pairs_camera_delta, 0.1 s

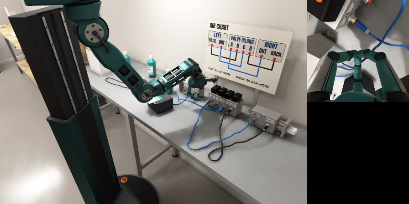R 249 -19 1168, 10 81 57, -64 50 -58, 0, tips 0 -9 149, 6 3 149, -6 4 148. Base. Camera 1575, -7 -83 -55

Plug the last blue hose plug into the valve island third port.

position x=-5 y=+24 z=+14 rotation rx=+0.1 ry=-0.1 rz=-0.1 grip=+14 thumb thumb_x=+0 thumb_y=-7 thumb_z=+3 index index_x=+7 index_y=+4 index_z=+3 middle middle_x=-7 middle_y=+4 middle_z=+4
